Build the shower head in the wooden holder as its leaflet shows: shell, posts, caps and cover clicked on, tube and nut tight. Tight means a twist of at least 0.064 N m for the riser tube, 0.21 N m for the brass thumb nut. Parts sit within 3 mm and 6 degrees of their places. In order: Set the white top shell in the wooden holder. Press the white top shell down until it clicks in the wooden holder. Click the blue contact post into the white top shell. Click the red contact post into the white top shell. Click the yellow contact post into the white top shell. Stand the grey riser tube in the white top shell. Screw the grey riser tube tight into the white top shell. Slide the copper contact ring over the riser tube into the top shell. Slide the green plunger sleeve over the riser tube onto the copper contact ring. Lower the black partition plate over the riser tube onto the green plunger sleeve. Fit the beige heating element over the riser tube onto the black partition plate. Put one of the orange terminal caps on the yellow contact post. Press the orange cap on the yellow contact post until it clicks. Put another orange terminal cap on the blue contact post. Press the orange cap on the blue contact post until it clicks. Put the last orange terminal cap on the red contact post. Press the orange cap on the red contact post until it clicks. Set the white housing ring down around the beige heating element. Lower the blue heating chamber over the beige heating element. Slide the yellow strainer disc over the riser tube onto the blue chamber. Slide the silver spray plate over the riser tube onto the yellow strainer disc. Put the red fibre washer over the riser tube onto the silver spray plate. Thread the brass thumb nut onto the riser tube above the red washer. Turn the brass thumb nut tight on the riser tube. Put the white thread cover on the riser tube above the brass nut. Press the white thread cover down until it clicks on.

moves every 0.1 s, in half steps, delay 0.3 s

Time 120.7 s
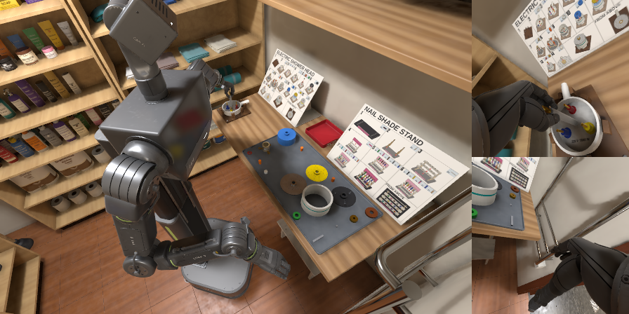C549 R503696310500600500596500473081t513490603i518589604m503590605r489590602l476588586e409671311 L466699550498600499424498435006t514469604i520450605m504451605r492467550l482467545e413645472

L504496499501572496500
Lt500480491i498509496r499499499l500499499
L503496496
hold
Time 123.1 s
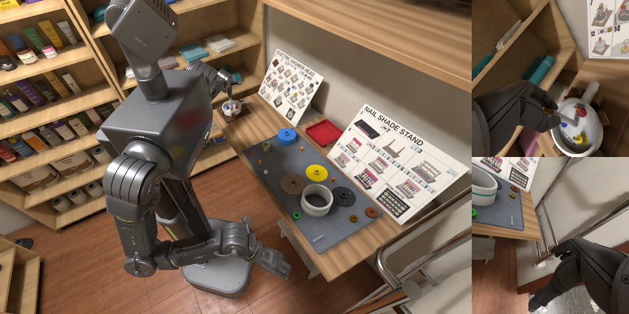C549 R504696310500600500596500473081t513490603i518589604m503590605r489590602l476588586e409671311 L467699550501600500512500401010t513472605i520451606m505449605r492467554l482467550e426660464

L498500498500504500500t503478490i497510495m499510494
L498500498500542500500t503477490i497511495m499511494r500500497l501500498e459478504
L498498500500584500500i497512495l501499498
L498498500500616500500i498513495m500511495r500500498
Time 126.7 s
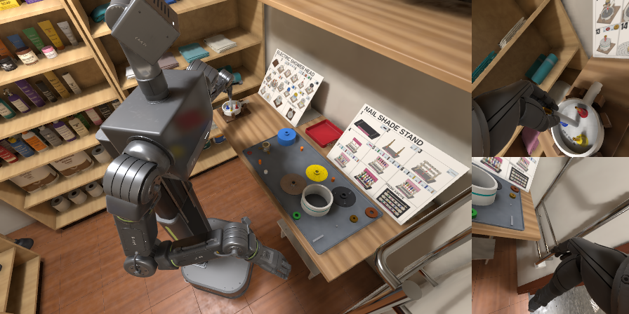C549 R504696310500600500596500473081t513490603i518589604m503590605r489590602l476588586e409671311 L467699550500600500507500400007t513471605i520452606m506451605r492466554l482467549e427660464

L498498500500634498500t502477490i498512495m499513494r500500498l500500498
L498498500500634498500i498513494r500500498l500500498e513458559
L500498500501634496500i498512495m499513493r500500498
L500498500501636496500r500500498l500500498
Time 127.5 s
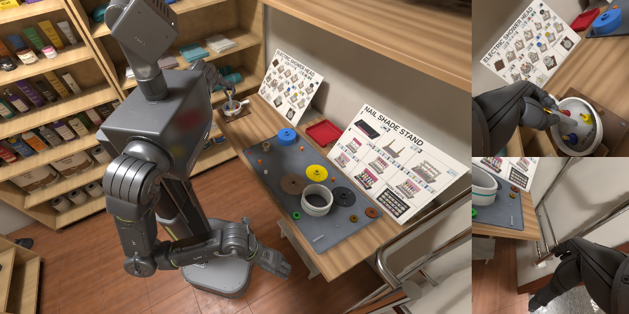C549 R504696310500600500596500473081t513490603i518589604m503590605r489590602l476588586e409670311 L466699550499600500401499488005t513469605i520453605m505451605r492466549l482467544e418641480

hold
L502496498500502500500
Lt501477490r500499499l500499499
hold
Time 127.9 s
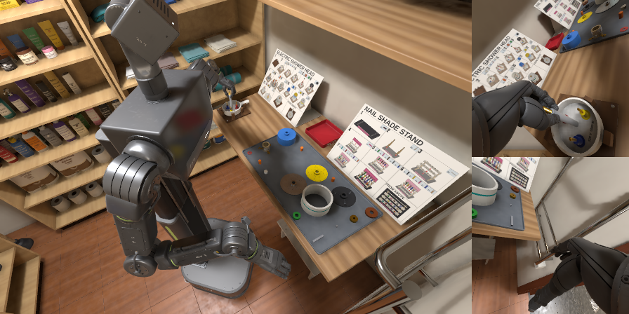C549 R504696310500600500596500473081t513490603i518589604m503590605r489590602l476588586e409671311 L466699550500600500402500519005t513470605i520452605m505451605r491465548l482466543e426638488

hold
L502498498500502500500t500488496i499506498m500507497
L502498498500504500500t500499500i500500501m500501500r500501501l500501501
Lt500501500i500499500m500499500
L500498498500496500500t500501500i500499500m500498500e494494501
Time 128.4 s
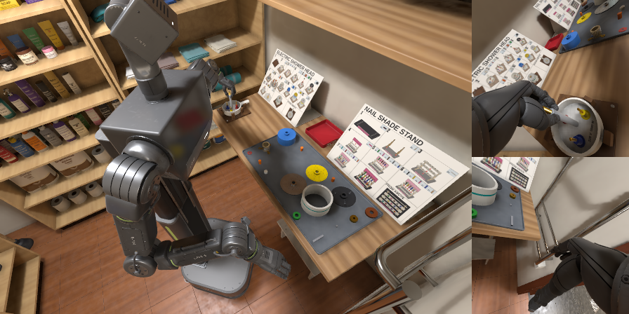C549 R504696310500600500596500473081t513490603i518589604m503590605r489590602l476588586e409670311 L466699550500600500402500519005t513470605i520452605m505451605r491465547l482465543e426638488

L500500498500460500500t500501499i500498499m500497499
L498500498500418502500t500502500i500497500m500497500
L499498496500386500500t499503499i499495499m500497500r500500502l501500501e426540417
L499496496502370498500i499497500r500499504l501501503e435546411
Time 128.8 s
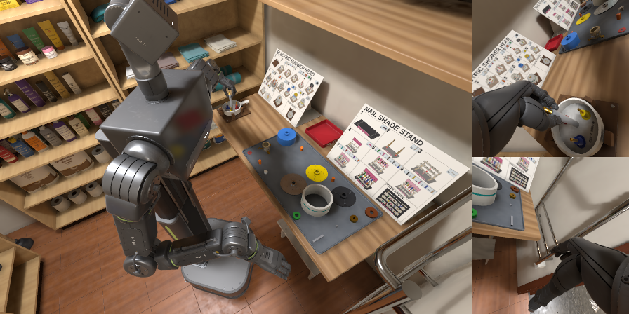C549 R504696310500600500596500473081t513490603i518589604m503590605r489590602l476588586e409670311 L467699550500600500402500518010t514473605i521451606m505450605r492466548l481466543e426637489

L501494496503366496500r500500504
L503496496505364497500t499500500l500501504e479550428
L504496499505366497500r500500502l500500503
L504496501504364499500r500500502
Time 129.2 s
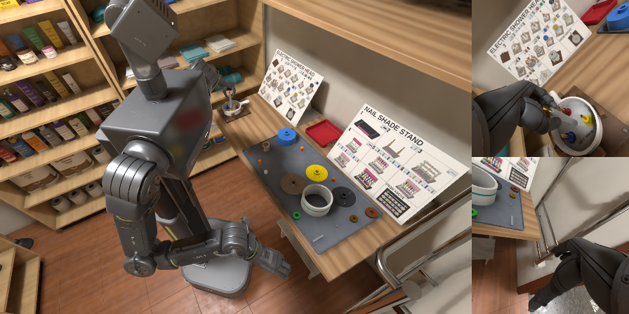C549 R503696310500600500596500473081t513490603i518589604m503590605r489590602l476588586e409670311 L466699550498600499410498457017t513475604i520446605m505447605r492465551l482467545e416642478

L502496502504364499500
L502496502504370501500t500498500i500503500m500503500r500501502l500500501e587570477
L500496500504404501500t500495500i500506500m500505500
L500496500504444503500
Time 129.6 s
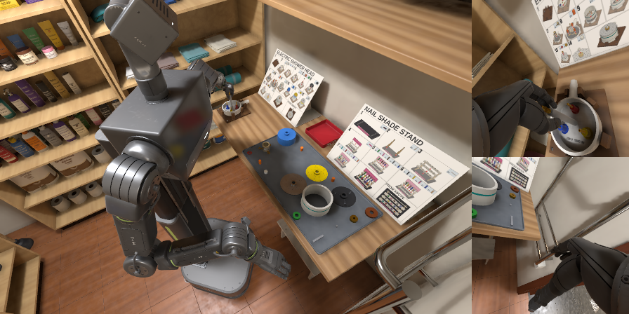C549 R504696310500600500596500473081t513490603i518589604m503590605r489590602l476588586e409670311 L467699550500600498466498406017t512475604i520446606m505446605r492466554l482467549e415651467

L498498500502474502500t500496500i500506500m500505500
Lt500501500i500506500m500500499
L496498497500494502500t501491497i499504498m500504498
L498498498500504502500t502482493i498507496m500508496r500500498l501499498
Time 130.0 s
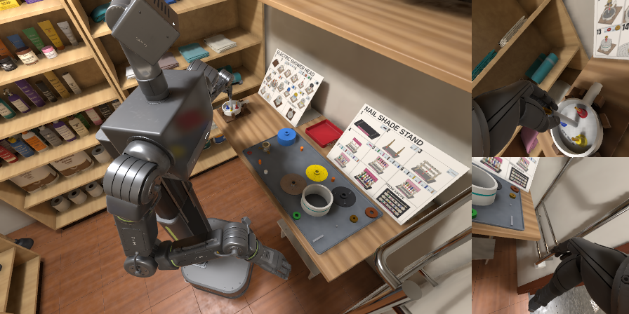C549 R504696310500600500596500473081t513490603i518589604m503590605r489590602l476588586e409671311 L467699550501600500517500401009t512472605i520452606m505450606r492467555l482467550e428661464

L498498498500540500500t502482493
L498498498500584500500t502484494i499508497r500500497
L498498498500616500500t502483494i499508497l500500498
L498498498500630498500t502481493i498509496m499509496r500500498
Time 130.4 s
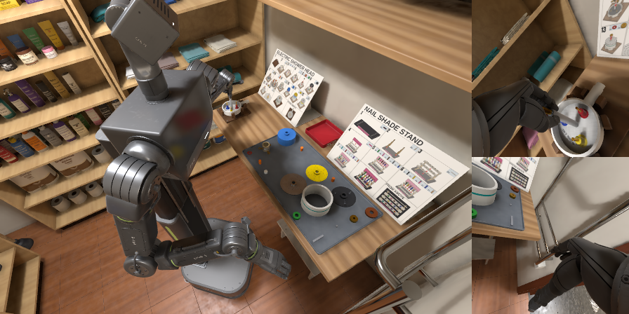C549 R504696310500600500596500473081t513490603i518589604m503590605r489590602l476588586e409671311 L467699550500600500513500401006t513471604i520453605m505451605r492466554l482466548e427660464

L496498499500634498500t502479491i497510495m499510495r500500498l500500498e442422543
L498498500500634498500t503478491m499511495r500500498l500500498e478438551
L498496500501634496500i498511496r500500498
L500496500501634496500t502479491r500500498l500499498
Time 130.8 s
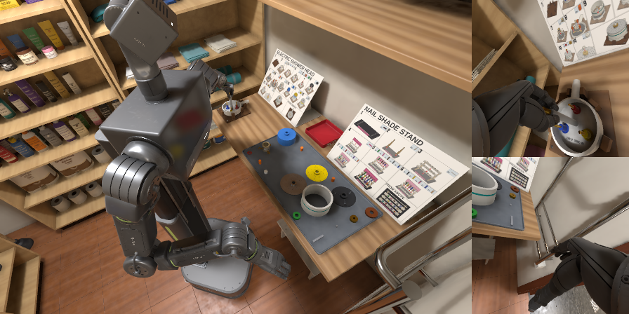C549 R503696310500600500596500473081t513490603i518589604m503590605r489590602l476588586e409671311 L467699550499600499445499416006t513470604i520453605m505451605r492467551l482466546e413648469

L500496502501636496500
L502496500501630496500t501484494i498509497m500509496l500500499
L502496500501596496500t500495498i499503499m500503499l500501500
L502496500499554496500t500501500i500499500m500499500r500500501l500501501
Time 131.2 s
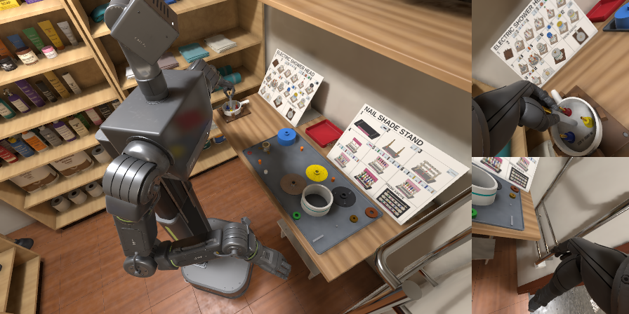C549 R504696310500600500596500473081t513490603i518589604m503590605r489590602l476588586e409671311 L466699550498600500402498478005t513469604i520453605m504451605r492467549l482466544e417641480

L502496498500524498500t499501500i500498500m500498500
L502496498500502500500t499501500i499498500m500497500
L500498498500460502500t499502500i499498500m500497500
L500500498500416502500t499502499i500497499m500497500
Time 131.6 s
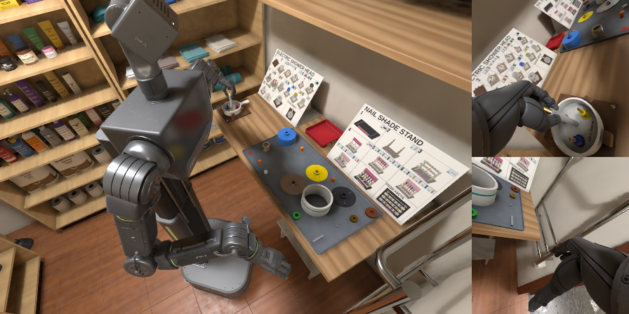C549 R504696311500600500596500473081t513490603i518589604m503590605r489590602l476588586e409671311 L466699550501600500402501520009t515472604i521451606m504450605r492467549l482467544e426637489

L499500496500386500500t499502499e426538417
L499496496502372498500t499501500i500499500
L501494496503366496500i500498500r500500502l500500501e452540419
L503494496503366496500m501500500r500500503l501500503
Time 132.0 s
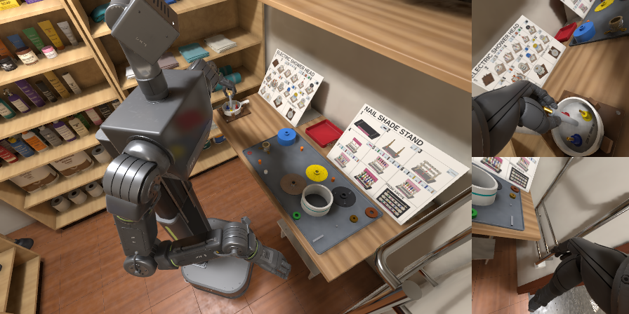C549 R504696310500600500596500473081t513490603i518589604m503590605r489590602l476588586e409671311 L466700550498600499401498484014t514474604i520448605m504447605r492467550l482467545e419640482

L506496499503366496500i500499500
L506496501504364499500l501501502
L504496501504364499500t500501500r500500502l500500501
L500496502506368501500t500498500i500502500m500502500r500499503l500500503
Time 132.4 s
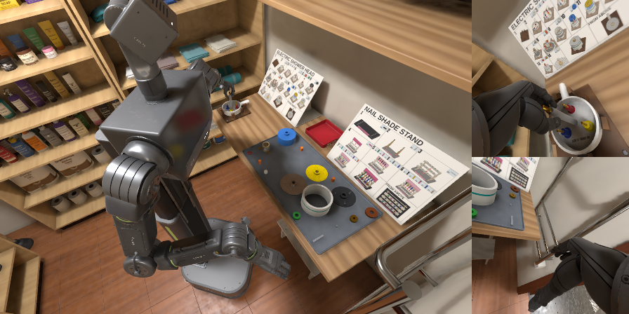C549 R503696310500600500596500473081t513490603i518589604m503590605r489590602l476588586e409671311 L466699550499600498440498420016t513474604i520446605m505446605r492467552l482467547e413648470

L498496500504404501500t500496500i500505500m500505500
L498496500504444503500
L498498498502476502500t500496500i500505500m500505500
L498500498500490502500t500501500i500505500m499500500
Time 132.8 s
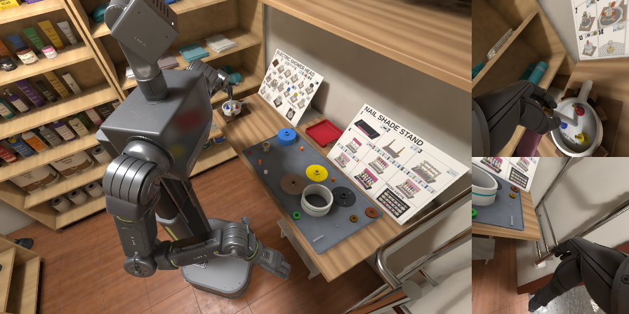C549 R504696310500600500596500473081t513490603i518589604m503590605r489590602l476588586e409671311 L467699550501600500508500400013t513473604i520448605m505448605r492466555l482467550e426660464

L498500498500494502500i500505500m500499500
L500500498500502500500t500494498i499502499m500504498
L500500498500542500500t501486496i498505497m500507497r500500498l500500498
L500500498500584500500t501484495i498506497m500508497
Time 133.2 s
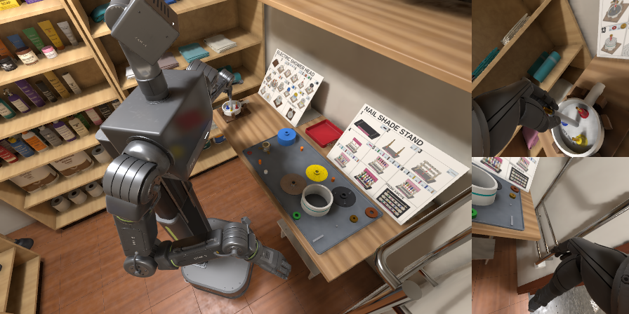C549 R504696310500600500596500473081t513490603i518589604m503590605r489590602l476588586e409671311 L467699550500600500518500402010t513473605i521452606m505450606r492466556l482467550e428661464

L498498498500616500500t502484495i498508497m499508497r500500497
L498498498500630498500t502482493i498509497m499509496l501500498
L496498499500634498500t502480492i498510496m499511495r500500498e438418547
L496498499500634498500t502479491i498511495m500512494r500500498l501500498e475436553
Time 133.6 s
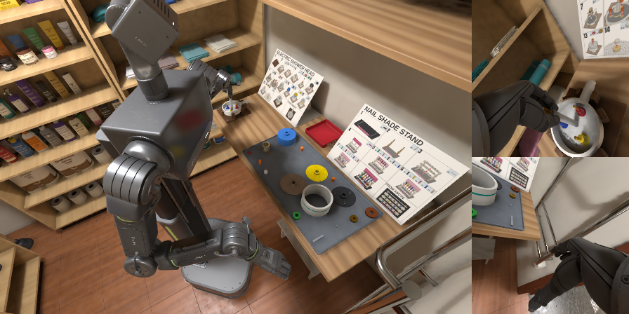C549 R504696310500600500596500473081t513490603i518589604m503590605r489590602l476588586e409671311 L467699550499600500491500400006t513471604i520453605m505451605r492466554l482467549e424659464

L498498502500634498500r500500498l500500498
L500496500501634496500t501480491r500500498l500500498
L500496500501636496500r500500498l500500498
L502496500501630494500
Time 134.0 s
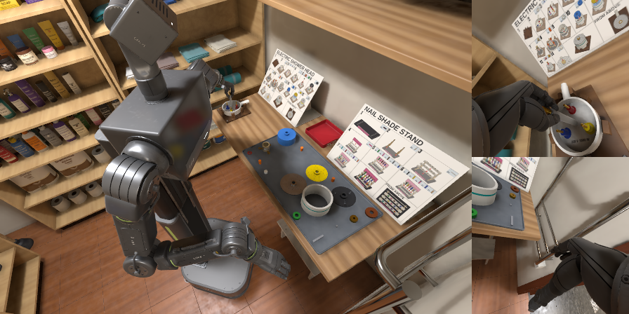C549 R503696310500600500596500473081t513490603i518589604m503590605r489590602l476588586e409671311 L467699550498600499424498435005t514469604i520453605m504451605r492466551l483467547e413646471

L502496498501592496500t500480491r499499498l500499498
L502494498501550496500
hold
Lt495480491i497512495m500509495r500499499l500499499
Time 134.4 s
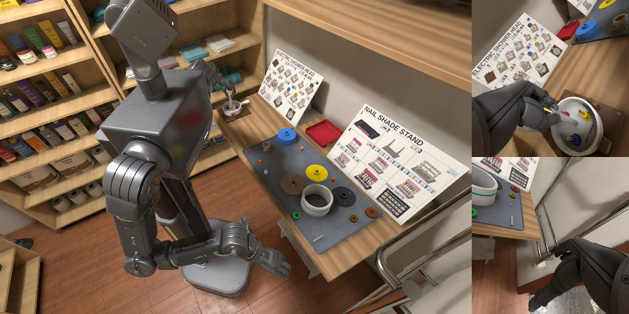C549 R504696311500600500596500473081t513490603i518589604m503590605r489590602l476588586e409670311 L466699550500600500401500511004t517469604i521452605m504453605r492466549l482466544e424638487

hold
hold
L503496496500502502500t497490497i499506498m500505498
L503496496500504502500t501500500i501500500m501500500
